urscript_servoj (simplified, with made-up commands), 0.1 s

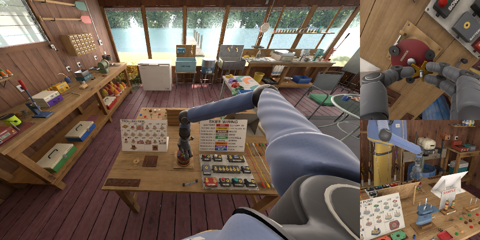R joints 83 47 -111 109 -67 -13 -39, 650 -274 117, 0 0 -100, -99 -17 0, 22, tips 0 -24 159, 15 22 160, -15 21 160. Torso joints 919. Base. Camera 137 -39 934, 72 -28 -63, -37 -93 0
servoj([1.4431, 0.8226, -1.9293, 1.9085, -1.1671, -0.2286, -0.6862])
rq_move(218)
set_thumb([0.000, -0.024, 0.159])
set_index([0.015, 0.022, 0.160])
set_middle([-0.015, 0.021, 0.160])
set_torso([0.919])
set_base([0.000, 0.000, 0.0000])

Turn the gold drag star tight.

servoj([1.4399, 0.8262, -1.9275, 1.9097, -1.1657, -0.2342, -0.6681])
rq_move(246)
set_thumb([0.000, -0.011, 0.151])
set_index([0.015, 0.014, 0.155])
set_middle([-0.015, 0.013, 0.155])
set_base([0.000, 0.000, 0.0002])
